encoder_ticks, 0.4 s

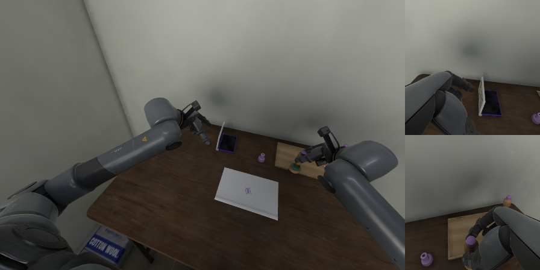R joints 23 47 -28 121 27 -76 96, 604 -160 116, 22 53 -82, 84 -54 -12, 8, tips 16 29 123, 25 62 124, 6 45 63, -14 43 57. L joints 15 56 -18 131 39 -69 89, 567 177 154, 19 -59 -79, -91 -40 8, 65, tips 17 9 123, 29 -101 125, 6 -44 75, -13 -40 67. Torso joints 540. Base. Head 21 41. Camera 129 29 552, 70 26 -66, 35 -94 0
2312,2578,1728,3425,2359,1182,3138,8,16,29,123,25,62,124,6,45,63,-14,43,57,2223,2683,1839,3534,2490,1261,3056,65,17,9,123,29,-101,125,6,-44,75,-13,-40,67,540,0,0,2048,2283,2518

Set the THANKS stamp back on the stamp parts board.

2342,2611,1771,3279,2451,1280,3032,0,24,59,111,23,33,110,6,45,63,-13,43,57,2222,2682,1838,3533,2489,1263,3055,66,18,9,123,28,-102,125,6,-44,75,-13,-40,67,541,0,0,2048,2284,2517
